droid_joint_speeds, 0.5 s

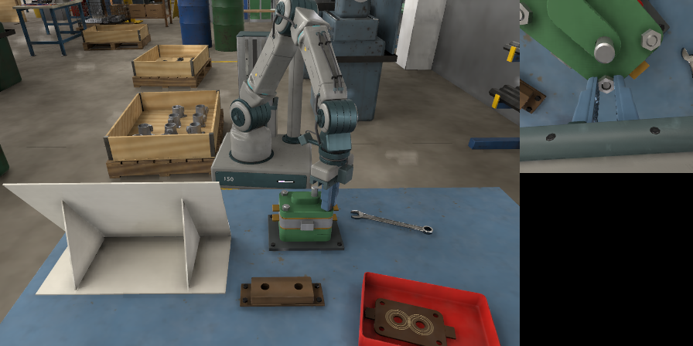R joints -52 27 -29 100 15 57 143, 495 249 121, 0 0 -100, -80 60 0, 16. Torso joints 451. Base. Camera 1234 164 635, -86 -10 -51, -11 99 -1

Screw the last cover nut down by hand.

[0.01, 0.00, 0.01, 0.00, 0.01, 0.00, -0.01, 0.72, 0.000, 0.000, 0.000, -0.002]
